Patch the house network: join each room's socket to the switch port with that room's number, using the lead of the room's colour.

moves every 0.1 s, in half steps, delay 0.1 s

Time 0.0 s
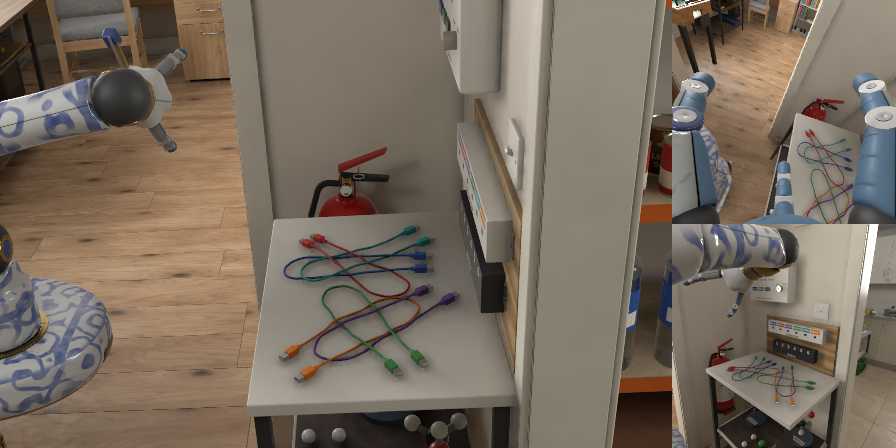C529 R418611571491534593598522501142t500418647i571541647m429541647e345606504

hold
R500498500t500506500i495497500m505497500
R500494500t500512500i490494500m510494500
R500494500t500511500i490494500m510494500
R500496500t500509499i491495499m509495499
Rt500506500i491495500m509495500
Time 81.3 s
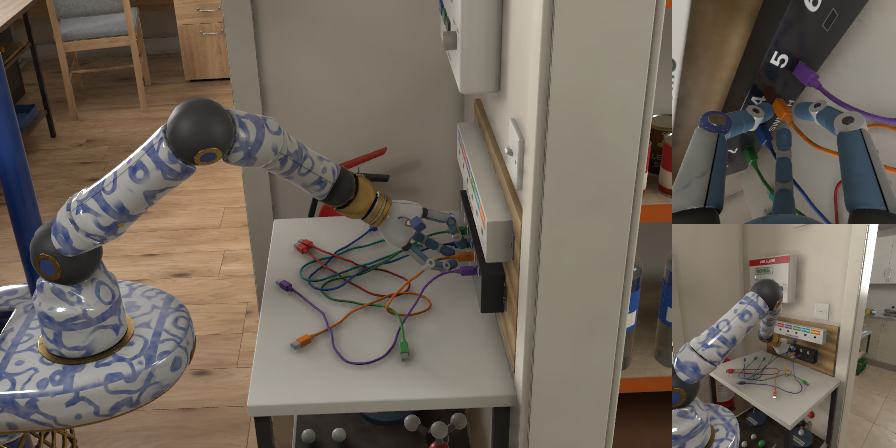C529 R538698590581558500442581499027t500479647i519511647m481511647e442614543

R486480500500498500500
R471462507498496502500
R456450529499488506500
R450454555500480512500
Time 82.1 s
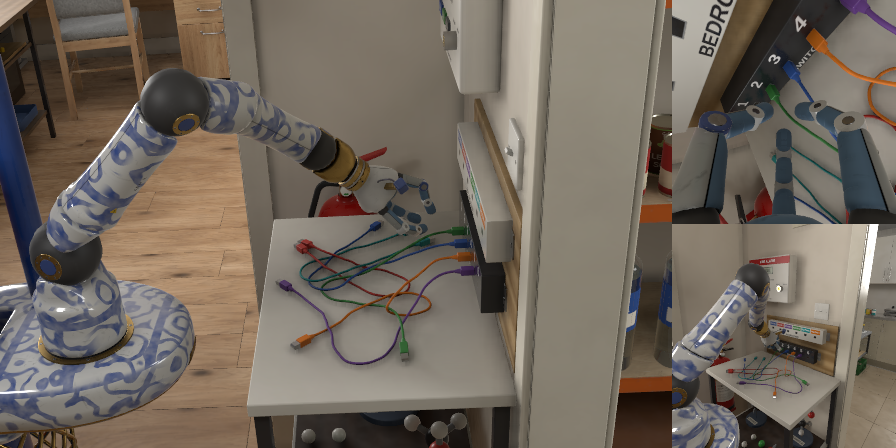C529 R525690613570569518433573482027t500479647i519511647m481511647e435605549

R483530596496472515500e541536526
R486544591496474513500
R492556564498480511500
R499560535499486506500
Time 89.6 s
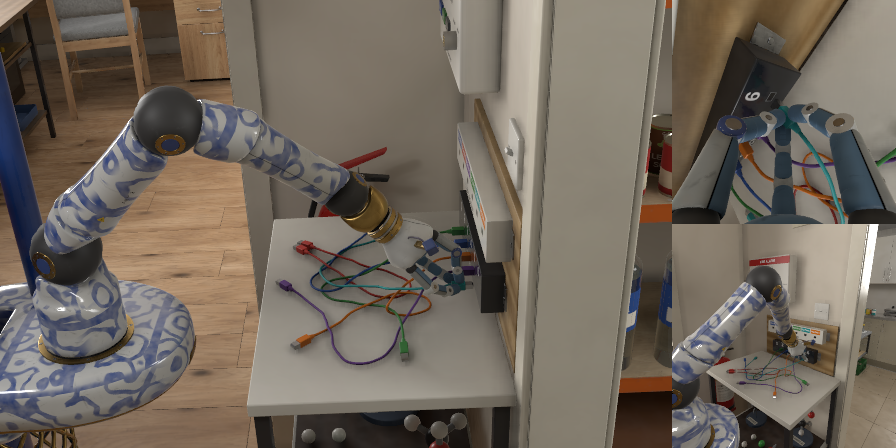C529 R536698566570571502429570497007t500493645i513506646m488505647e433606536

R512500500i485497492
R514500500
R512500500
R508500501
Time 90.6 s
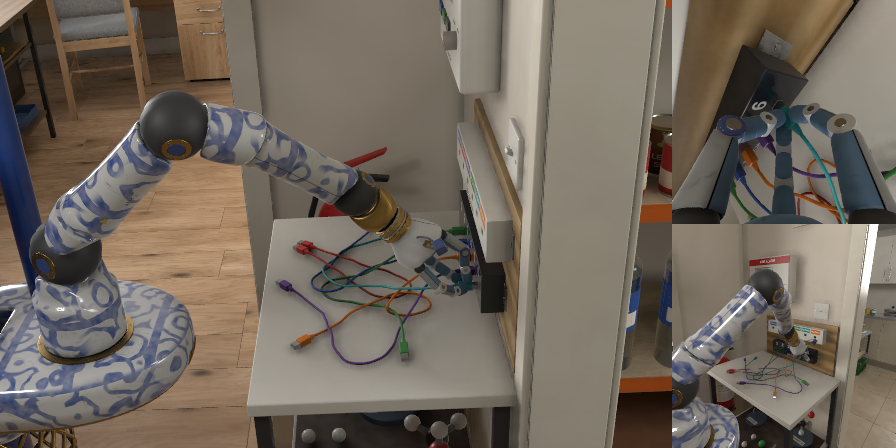C529 R539698566570571502429570498007t500493645i513507646m488506647e435608536

R508500501t500501500
hold
hold
R506500499
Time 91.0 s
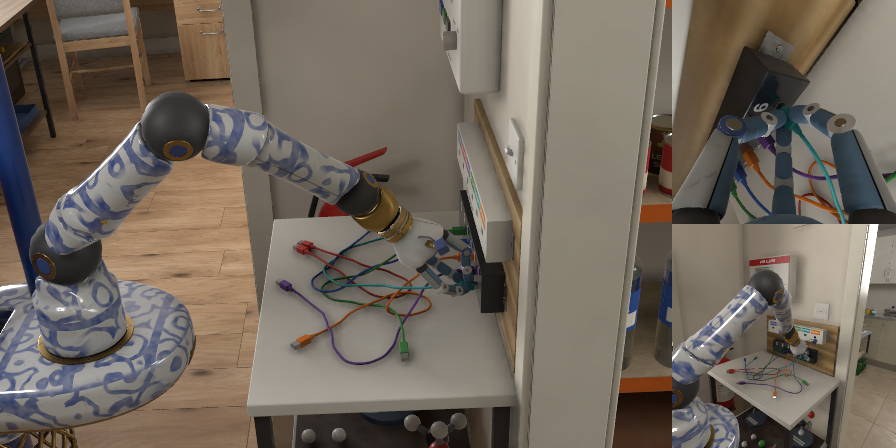C529 R540698566570571502429570497006t500494645i513507646m489506647e435608536

R504500499i491497496m510498496
R500500500t500499500i500499500m500499500
Ri501500500m499500500
Rt500498500i501501500m499501500
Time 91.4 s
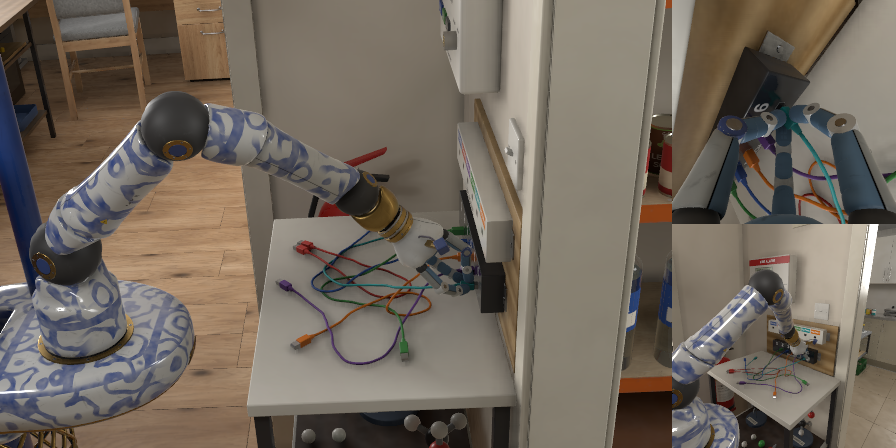C529 R540698566570571502429570497008t500493645i514507646m487506647e435608536

R496504499499502496500t500497500i501501499m499502499
R488508498500504486500t500497500i502502499m498502499
R481508497499504480500t500491501i505503500m496504499
R480508499498502478500t500490502i504503501m496504500
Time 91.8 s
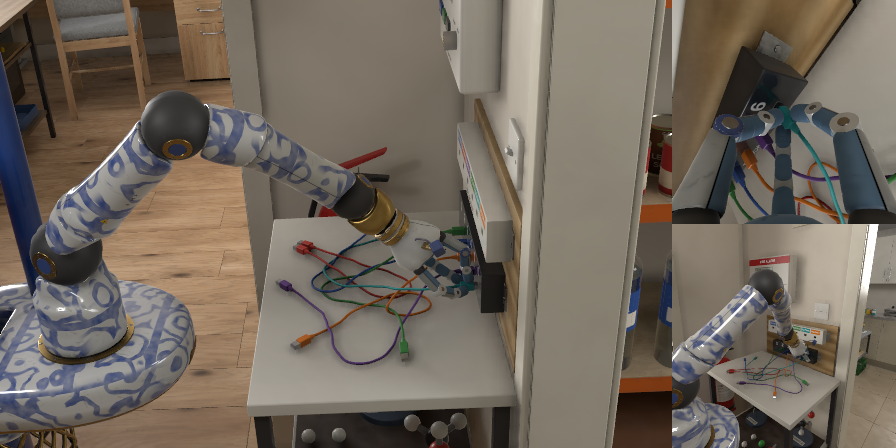C529 R539699566573568500432573498013t500490645i515508646m485507647e435608536

R486506500501502482500t500491501i502501501m498502500
Rt500496501i499500501
hold
hold
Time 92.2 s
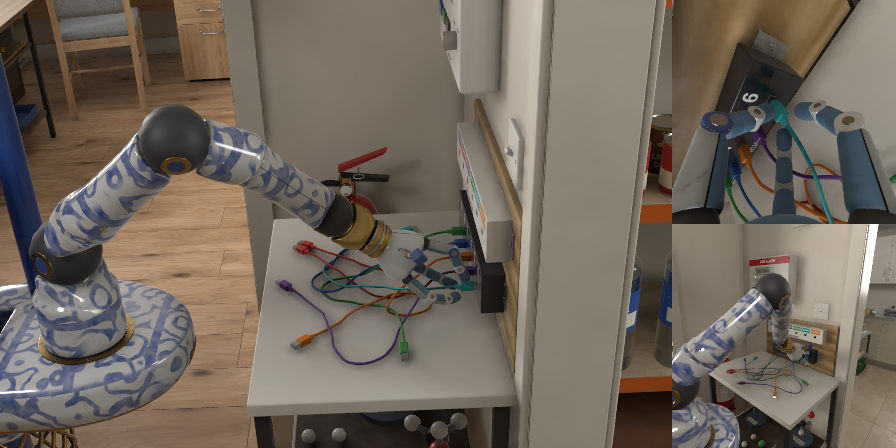C529 R536700566581559499441581499025t500480646i518511647m482511646e435611530

Rt500505500i496497500m504498500
Ri495497500
Rt500505500i495497500m504498500
Rt500505500i495497499m504497500
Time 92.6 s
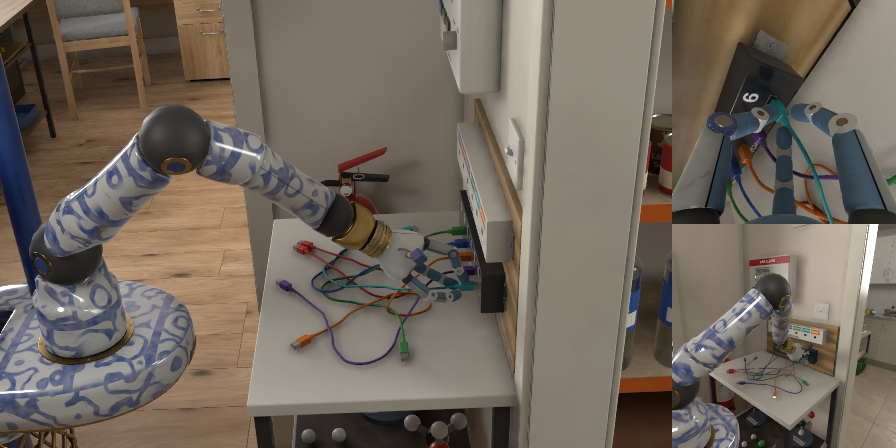C529 R536700566581559499441581499016t500485647i514508647m485509646e435611530

Rt500505500i495497499m504497500
Rt500502500i496498500m504497500
Ri499500500
Rt500507497i494496496m507496496
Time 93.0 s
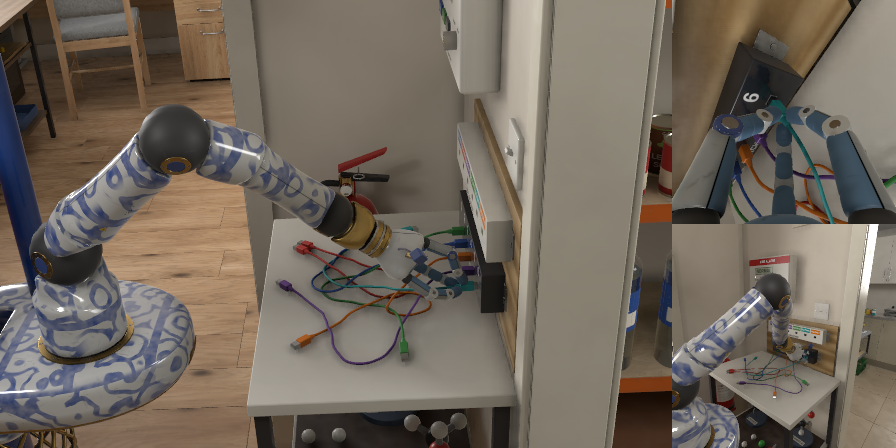C529 R536700566581559499441581499009t500487647i509505647m488507647e435611530

R504498499t500509496i492495495m509495495
R510496498t500509496i491495495m510494494
R514494498t500509496i491495495m510494494
R518494499t500508496i490493494m512493493
R522496500t500508496i489492493m513491492
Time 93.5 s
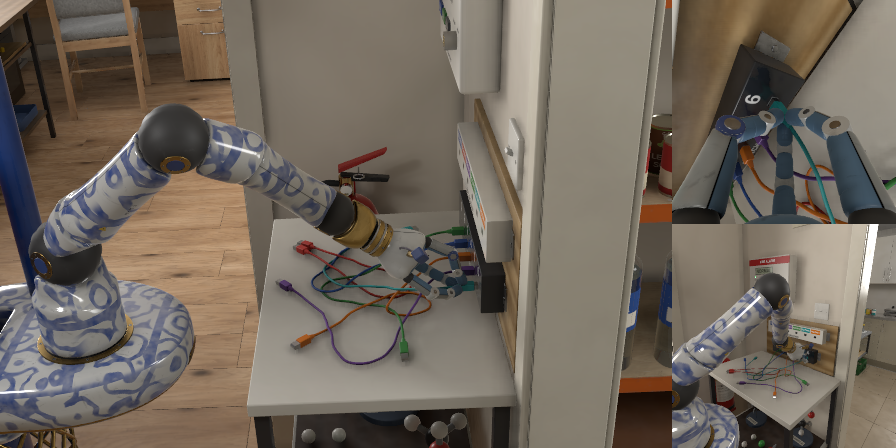C529 R537699566581559499441581499005t500492646i508506646m489508647e435611530

R524498500t500503499i493493496m509493495
R522498498
Rt500502499i491491495m510492495
R514500500t500503498m510492494
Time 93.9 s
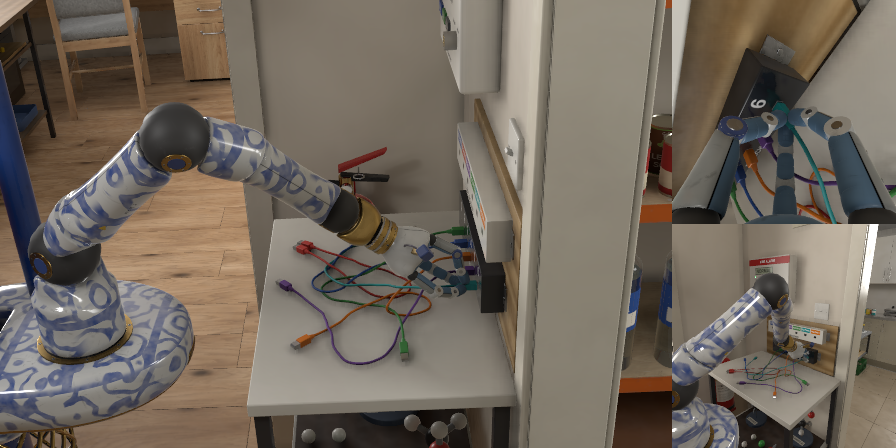C529 R539698566581559499441581499005t500494645i509508646m489509647e436611531

Rt500501499i493493496m507493496
hold
R510500500
R502500500
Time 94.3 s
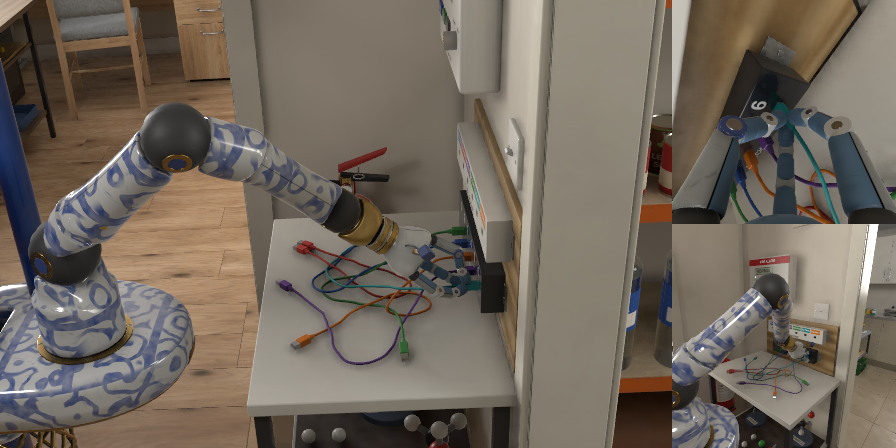C529 R539698566580559499441580499005t500494644i509508646m489509646e436611531

R498500500t500499500i495494497m506494497
Rt500494501i501498499m501498499
Rt500488502i507503500m495502500
R502498500t500487501i509504500m493503500
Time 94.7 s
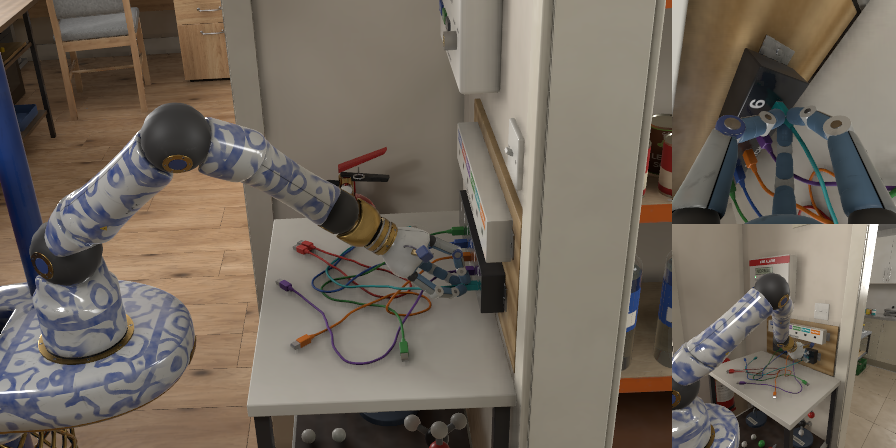C529 R538699566581559499441581499006t500491645i510507646m489507646e436611531

Rt500491501i509504501m492503500
Ri505502500m495502500
Ri502501500m498501500
hold
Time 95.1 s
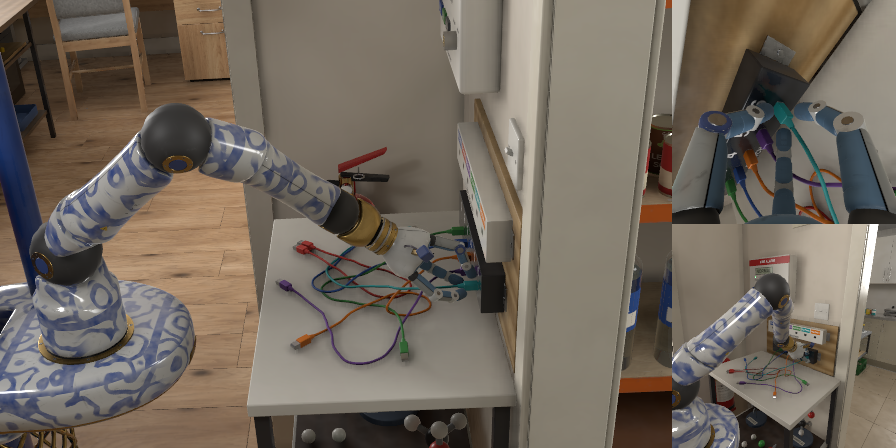C529 R539698566581559499441581499027t500479647i519511646m481511646e435611531

R490490502500498500500
R476470504500494500500
R459456513498482502500
R445454525499464508500
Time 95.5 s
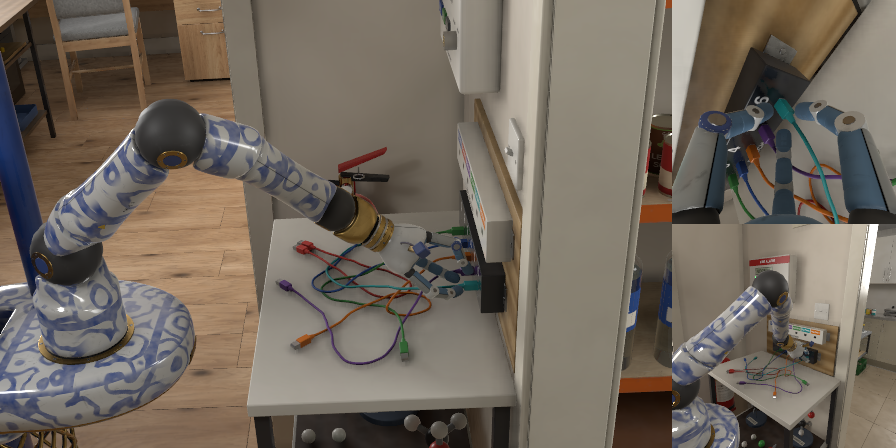C529 R535694567581559502441581497027t500479647i519511646m481511646e429605531

R443466537500450510500
R446482545498444511500
R455498548496444511500
R462506551496444511500
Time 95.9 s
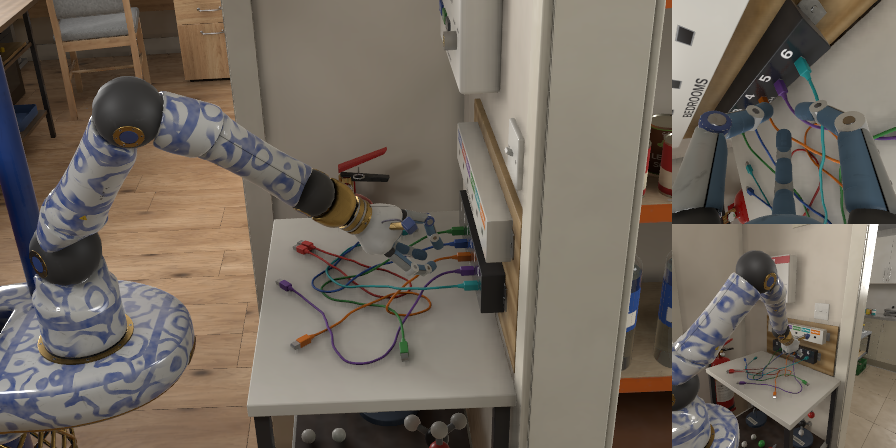C529 R524688574573564526440577477027t500479647i519511646m481511646e421599530

R465508548494444511500
R467510548494444511500
R469510547493442509500
R471510545491442508500
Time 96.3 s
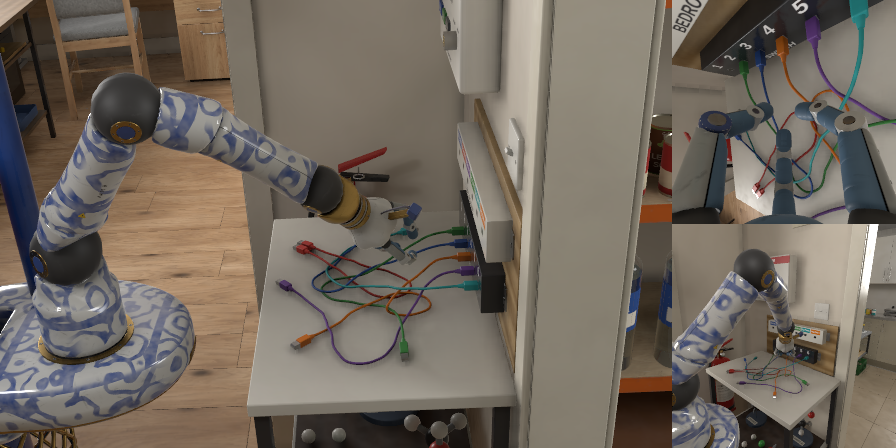C529 R515690586551571549450571450027t500479647i519511646m481511646e421599531

R471508545491444508500
R469510546491444508500
R471510545488444504500
R471510545488446502500
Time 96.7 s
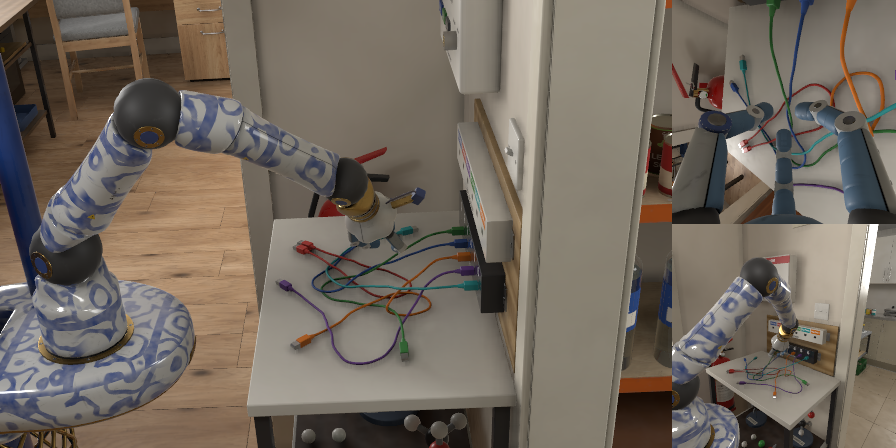C529 R507693597519577560477563426027t500479647i519511646m481511646e430604535

R469510548488446502500
R469508548490446502500
R467510550490444500500
R466510552489444498500
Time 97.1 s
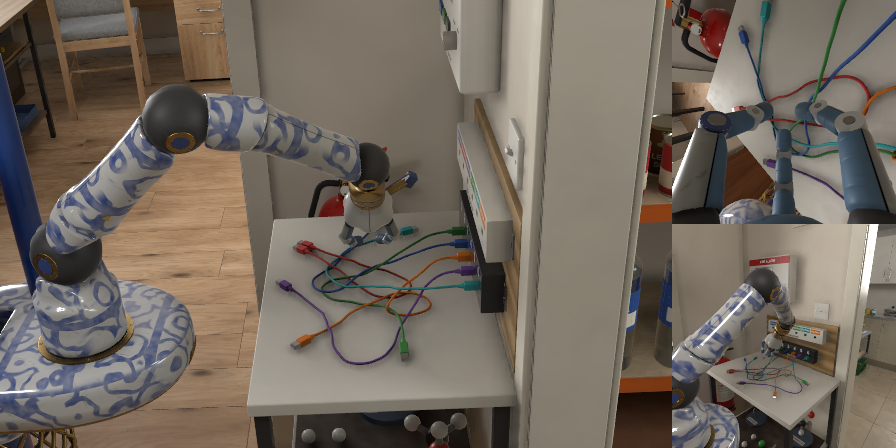C529 R499695608494583556510556418027t500479647i519511646m481511646e438609542

R466510554489446498500e533526539
R463510557489448496500e529526544
R459514559489448496500
R454516566491446493500
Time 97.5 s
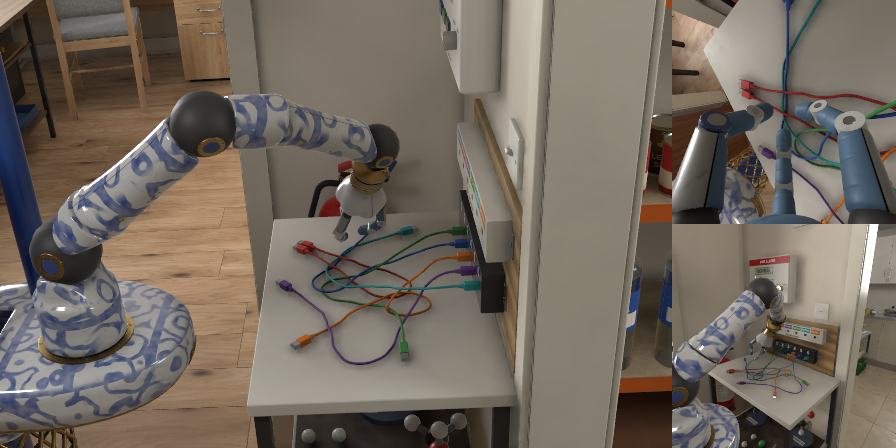C529 R491698619475587542545549425027t500479647i519511646m481511646e444615552

R454520566493454493500
R459524557495468495500
R467526544497480496500
R478528528
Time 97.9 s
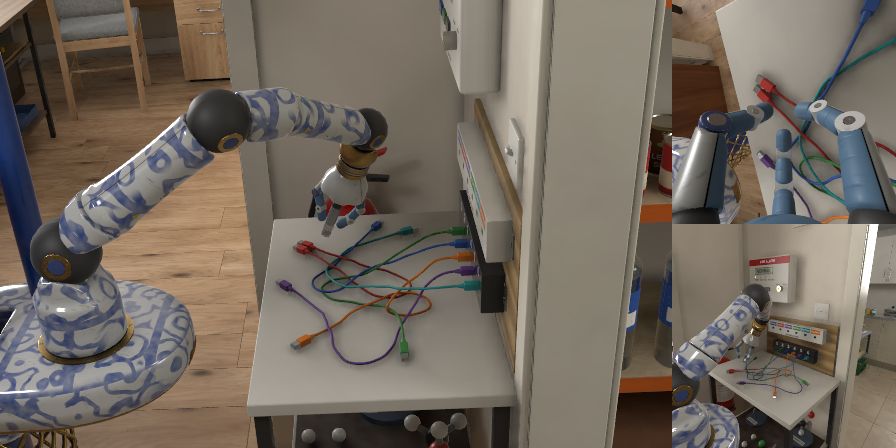C529 R482702631468590529567543439027t500479647i519511646m481511646e446617561

R488522512
R496510503500500500500
hold
hold
